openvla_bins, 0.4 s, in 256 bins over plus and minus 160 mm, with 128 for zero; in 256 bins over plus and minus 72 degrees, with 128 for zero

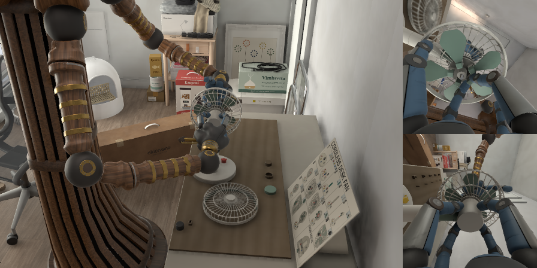R 51 -48 1682, 10 -51 85, 70 -57 -43, 50, tips 0 -33 178, 34 1 177, -1 36 177, -35 0 178. L 56 -123 1757, -12 49 -86, 94 -21 -26, 6, tips 0 12 177, 116 0 177, -1 -13 177, -116 0 177. Base. Camera 1886, 0 -86 -52

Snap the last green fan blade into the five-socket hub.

129 125 134 128 128 128 46 128 128 128 129 127 129 129 128 128 128 129 127 127 132 121 128 128 128 0 128 126 126 127 128 128 128 132 124 128 128 128 128 128 128
